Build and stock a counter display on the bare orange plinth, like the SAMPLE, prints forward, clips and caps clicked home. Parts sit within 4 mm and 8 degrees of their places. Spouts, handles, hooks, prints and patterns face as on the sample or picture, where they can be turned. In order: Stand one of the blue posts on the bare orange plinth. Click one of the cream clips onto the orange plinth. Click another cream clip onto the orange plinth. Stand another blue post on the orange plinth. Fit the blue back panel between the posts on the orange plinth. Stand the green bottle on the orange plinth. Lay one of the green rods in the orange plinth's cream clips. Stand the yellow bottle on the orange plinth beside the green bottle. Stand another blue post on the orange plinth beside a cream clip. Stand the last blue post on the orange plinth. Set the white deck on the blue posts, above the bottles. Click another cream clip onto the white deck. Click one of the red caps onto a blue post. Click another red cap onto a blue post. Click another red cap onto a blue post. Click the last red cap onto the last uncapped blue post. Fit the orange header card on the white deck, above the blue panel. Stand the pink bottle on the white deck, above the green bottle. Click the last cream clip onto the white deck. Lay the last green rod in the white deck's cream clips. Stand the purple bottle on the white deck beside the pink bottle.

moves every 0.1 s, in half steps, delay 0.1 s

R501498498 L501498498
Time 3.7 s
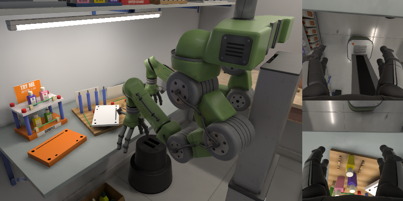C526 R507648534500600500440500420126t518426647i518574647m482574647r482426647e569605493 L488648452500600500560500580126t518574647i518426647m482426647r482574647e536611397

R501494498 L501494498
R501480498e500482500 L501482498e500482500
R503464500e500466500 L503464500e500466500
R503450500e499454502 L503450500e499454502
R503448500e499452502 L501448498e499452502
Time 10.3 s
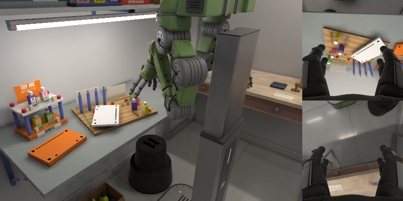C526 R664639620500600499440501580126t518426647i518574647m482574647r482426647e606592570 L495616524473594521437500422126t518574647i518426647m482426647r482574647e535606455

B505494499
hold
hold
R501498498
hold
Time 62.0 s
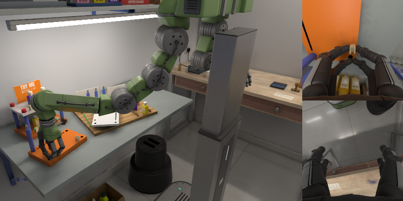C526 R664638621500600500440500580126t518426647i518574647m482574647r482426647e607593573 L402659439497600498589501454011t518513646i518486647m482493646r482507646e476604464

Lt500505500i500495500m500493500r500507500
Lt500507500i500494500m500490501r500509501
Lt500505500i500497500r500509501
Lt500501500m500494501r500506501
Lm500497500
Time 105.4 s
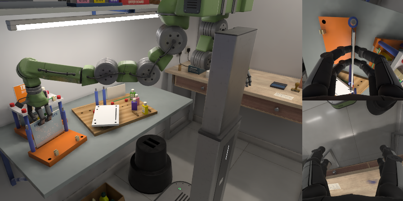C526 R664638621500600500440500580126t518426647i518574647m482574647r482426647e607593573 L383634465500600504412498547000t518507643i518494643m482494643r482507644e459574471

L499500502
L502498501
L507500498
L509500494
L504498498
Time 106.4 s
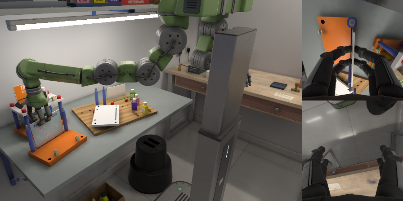C526 R664638621500600500440500580126t518426647i518574647m482574647r482426647e607593573 L383634465499600504412498547000t518507643i518494643m482494643r482507644e460575471

L499498502
L500500500
L507500498
hold
L500500500
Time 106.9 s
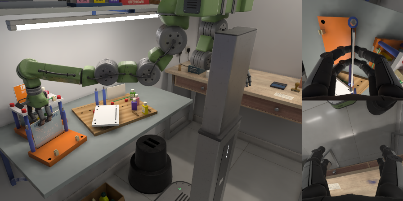C526 R664638621500600500440500580126t518426647i518574647m482574647r482426647e607593573 L383634465499600504412497547000t518507643i518494643m482494643r482507644e460575471

L496500502
L500500500
L508500496
hold
L500500500
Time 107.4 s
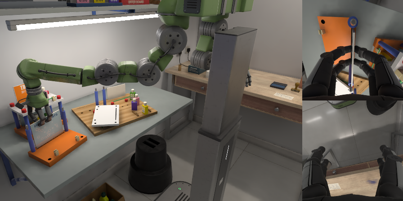C526 R664638621500600500440500580126t518426647i518574647m482574647r482426647e607593573 L383634465499600504412497547000t518507643i518494643m482494643r482507644e460575471

L496500502
L501500498
L508500496
L504502498
L497502500
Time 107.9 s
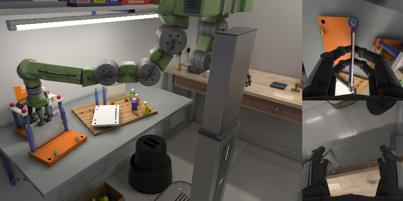C526 R664638621500600500440500580126t518426647i518574647m482574647r482426647e607593573 L383635465499600504412497547000t518507643i518494643m482494643r482507644e460575472

hold
L504502498
L508502496
L502502497
L497502500
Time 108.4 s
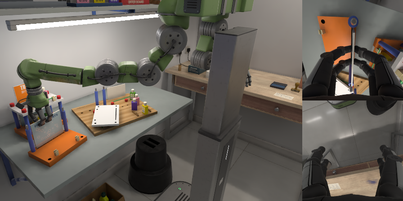C526 R664638621500600500440500580126t518426647i518574647m482574647r482426647e607593573 L383635465499600504412497547000t518507643i518494643m482494643r482507644e460575472

hold
L505502496
hold
L501502498
L496504499
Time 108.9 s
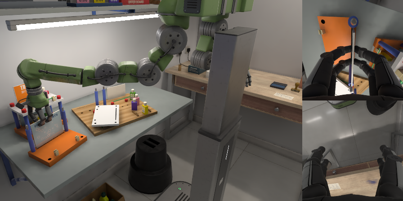C526 R664638621500600500440500580126t518426647i518574647m482574647r482426647e607593573 L383635465499600504412497547000t518507643i518494643m482494643r482507644e460575472

L497504498
L500504493
L503506492
L505508494500500500500
L505512496497500500500
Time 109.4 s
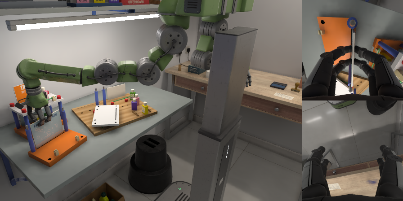C526 R664638622500600500440500580126t518426647i518574647m482574647r482426647e607593573 L383635465499600504412497547000t518507643i518494643m482494643r482507644e459575471

L506516499
L500500497500500500500
L496500492
hold
hold
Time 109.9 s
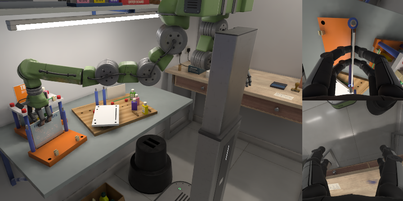C526 R664638621500600500440500580126t518426647i518574647m482574647r482426647e607593573 L382635464498600503412497547000t518507643i518494643m482494643r482507644e460575472

hold
hold
L502502497
L506494499498500499500
L509488502497500500500
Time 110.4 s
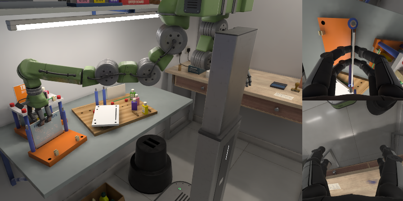C526 R664638621500600500440500580126t518426647i518574647m482574647r482426647e607593573 L383634464499600503412498547000t518507643i518494643m482494643r482507644e460576472

L506488502
hold
L504494501
hold
hold
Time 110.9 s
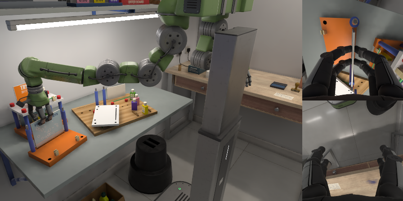C526 R664638621500600500440500580126t518426647i518574647m482574647r482426647e607593573 L384633465498600502412498547000t518507643i518494643m482494643r482507644e461576472

hold
L502500497501500498500
L504502495504500495500
L504502495
hold
L500500500
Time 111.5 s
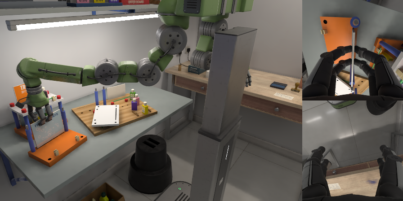C526 R664638621500600500440500580126t518426647i518574647m482574647r482426647e607593573 L384634464501600504412499547000t518507643i518494643m482494643r482507644e460575471

L499498502
L503498500
L508498496
hold
L500498500
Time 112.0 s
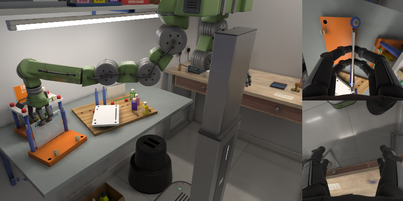C526 R664638621500600500440500580126t518426647i518574647m482574647r482426647e607593573 L384634464501600503412499547000t518507643i518494643m482494643r482507644e460575471

L496500502
L499500502
L507498498
L511498496
L504496498
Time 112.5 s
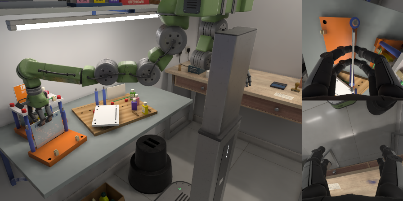C526 R664638621500600500440500580126t518426647i518574647m482574647r482426647e607593573 L384634464501600503412499547000t518507643i518494643m482494643r482507644e460575471

L496498502r500473484
L498500503
L503500500
L509498494
L505498496
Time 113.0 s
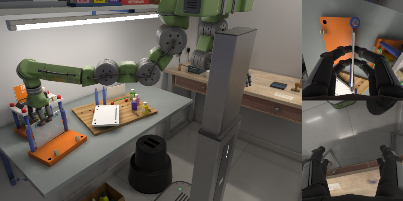C526 R664638621500600500440500580126t518426647i518574647m482574647r482426647e607593573 L384634464501600503412499547000t518507643i518494643m482494643r482507644e460575471

L499498502
L496500505
L503498500
L509498494
L506500495
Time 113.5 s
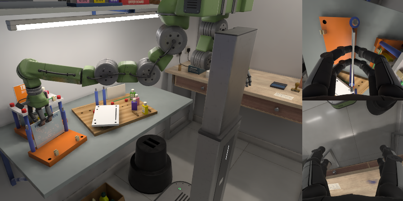C526 R664638621500600500440500580126t518426647i518574647m482574647r482426647e607593573 L384634464501600503412499547000t518507643i518494643m482494643r482507644e460575471

L499500502
L495500504
L500500500
L508500496
hold
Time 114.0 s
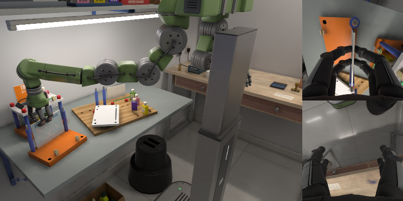C526 R664638621500600500440500580126t518426647i518574647m482574647r482426647e607593573 L384635464501600503412499547000t518507643i518494643m482494643r482507644e460575471

L501500498
L496500502
L499500502
L505500496
L508500496
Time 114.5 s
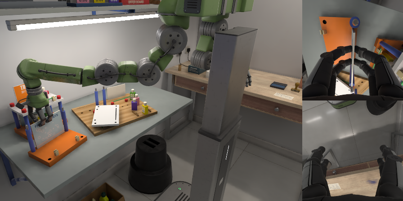C526 R664638621500600500440500580126t518426647i518574647m482574647r482426647e607593573 L384635464500600503412499547000t518507643i518494643m482494643r482507644e460575471

L501500498
L496502502
L500502500
L505502496
L509502494
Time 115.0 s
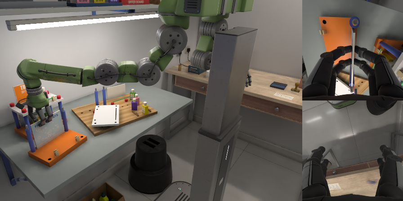C526 R664638621500600500440500580126t518426647i518574647m482574647r482426647e607593573 L384635464500600503412499547000t518507643i518494643m482494643r482507644e460575472

L502502497
L496502502
L497502500
L505502496
L509502494
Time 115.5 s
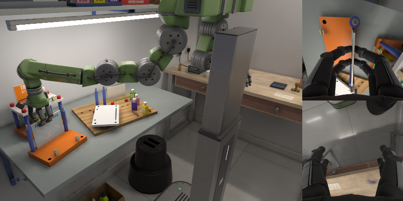C526 R664638621500600500440500580126t518426647i518574647m482574647r482426647e607593573 L384635464500600503412499547000t518507643i518494643m482494643r482507644e460576472

L505502496
L497502500
hold
L501504498
L509504494
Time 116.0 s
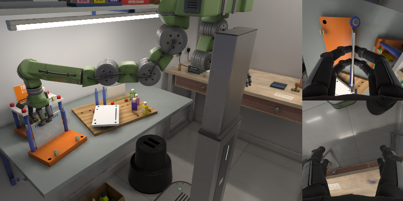C526 R664638621500600500440500580126t518426647i518574647m482574647r482426647e607593573 L384635464500600503412499547000t518507643i518494643m482494643r482507644e460576472

L506504492
L498502493
L495504496
L497508498500500500500
L500510500499500502500
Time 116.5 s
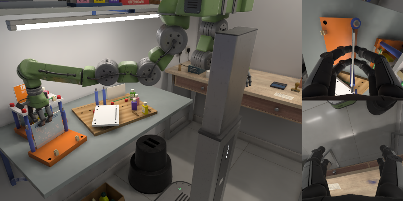C526 R664638621500600500440500580126t518426647i518574647m482574647r482426647e607593573 L384635464500600503412499547000t518507643i518494643m482494643r482507644e460575471

L502516501
L503518500497500500500
L500500497500500500500
L501500498
Li500523487r500473483
